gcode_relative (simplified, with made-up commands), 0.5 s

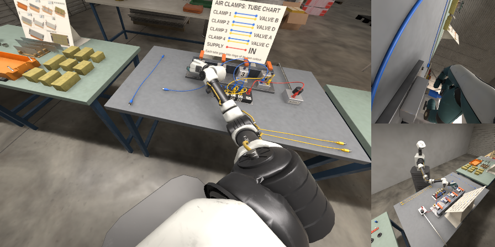R 655 -574 61, 70 -61 -37, 67 74 4, 14, tips 17 26 106, 17 67 108, 7 44 68, -10 41 59, -22 40 54. Base. Camera 102 -51 503, 43 -38 -82, -59 -80 6

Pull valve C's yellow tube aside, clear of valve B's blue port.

G91 G1 X-13.9 Y12.3 Z9.3 A0.0 B0.0 C0.0 S12.7
M100 (thumb) 0.6 1.6 0.3
M100 (index) 0.2 -1.2 0.1
M100 (middle) -1.0 0.5 3.4
M100 (ring) 0.1 -0.6 3.3
M100 (little) -0.4 0.0 2.3
